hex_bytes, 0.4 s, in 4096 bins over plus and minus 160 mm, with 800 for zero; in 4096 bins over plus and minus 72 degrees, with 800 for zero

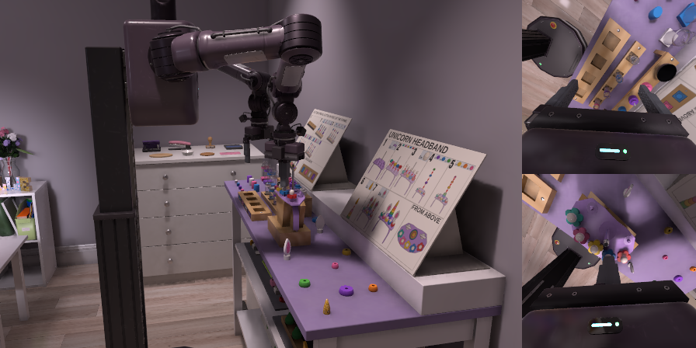R 67 330 1290, 0 100 0, 83 0 -55, 0. L -7 330 1674, 0 100 -1, 75 0 66, 110. Base. Camera 514, 0 23 97, 100 1 0

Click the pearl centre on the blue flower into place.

7F87F48A1800800800FFF8097FB7FD800800800000800800800
